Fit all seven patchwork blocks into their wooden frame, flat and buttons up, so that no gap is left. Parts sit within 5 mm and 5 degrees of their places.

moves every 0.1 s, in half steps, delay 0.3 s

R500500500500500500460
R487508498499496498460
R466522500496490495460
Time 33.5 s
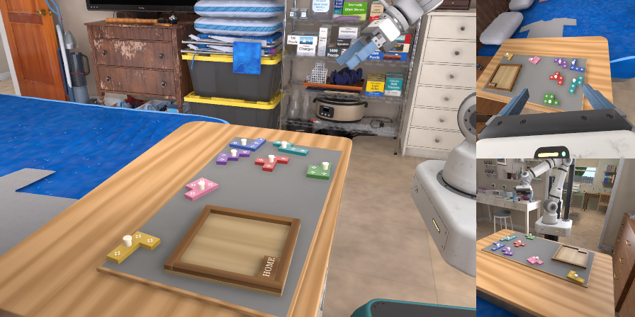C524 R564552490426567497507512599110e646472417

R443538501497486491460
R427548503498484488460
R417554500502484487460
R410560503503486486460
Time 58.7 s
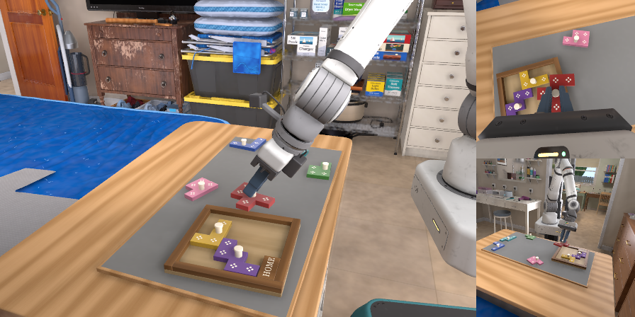C524 R504598409452585520541502591014e591479422

R498536490500494500500
R503522501
hold
hold
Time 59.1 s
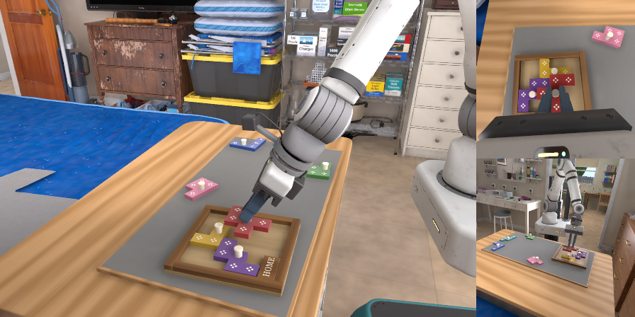C524 R502604399451586514527499596014e587483418

hold
hold
R498504501
R497508499
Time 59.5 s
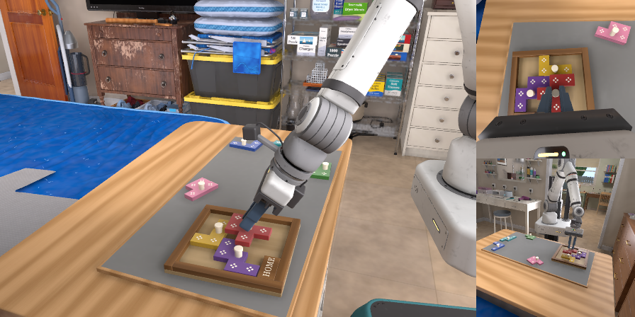C524 R503607399450586513526500597014e585484417

R497510499
R500510500
R500510500
R500512500
R500512500
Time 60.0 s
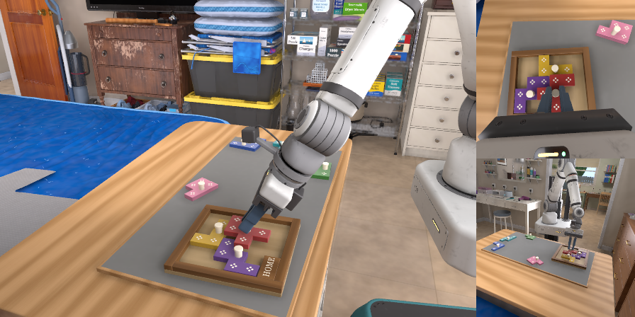C524 R502608399450586513526500597014e584485416

R502510499
R500506500
R500502500
hold
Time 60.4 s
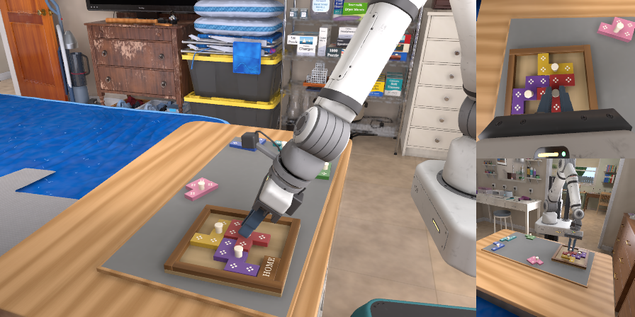C524 R502610399450586514526500597014e583486416

hold
R500500500500500500510
R500500500500500500508
hold
hold
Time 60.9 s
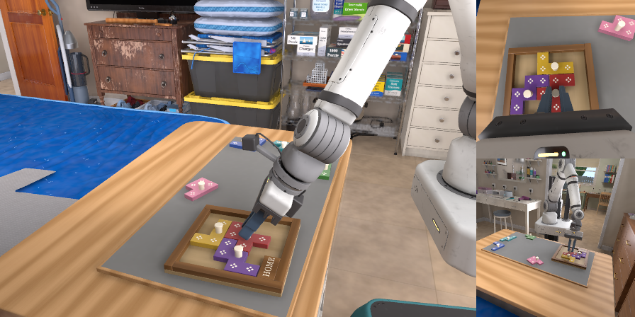C524 R502611399450586513526500597014e582486416

R502488499
R508466499
R506448511499506503508
R496438531498514507500
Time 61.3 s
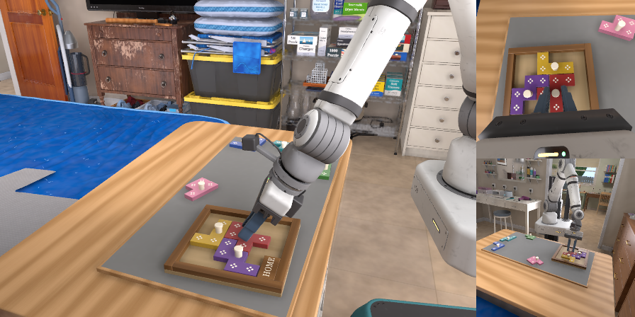C524 R502611399450586513526500597022e582486416

R479448559498522507500
R463466586499530504500
R449486601501536502500
R447498606503538501500
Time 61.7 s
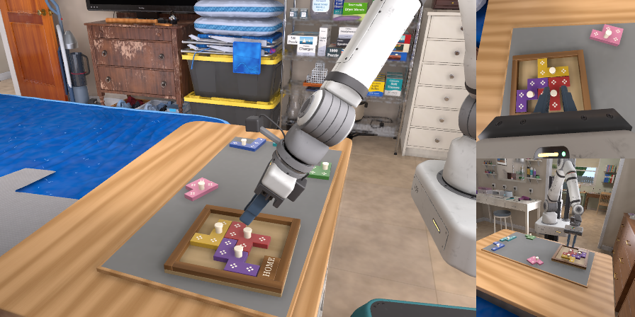C524 R503602402449585515530501595025e589481419

R447504606503536501500
R448510604503536501500
R451520594502534499500
R458530577502528499500
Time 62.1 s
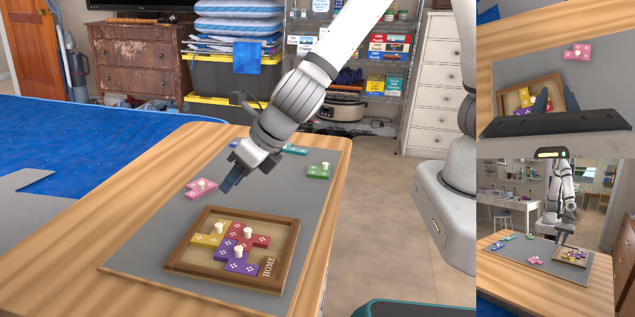C524 R492598424453583529555502584030e583483426

R465536557502518499500
R475538537502510499500
R485530518
hold
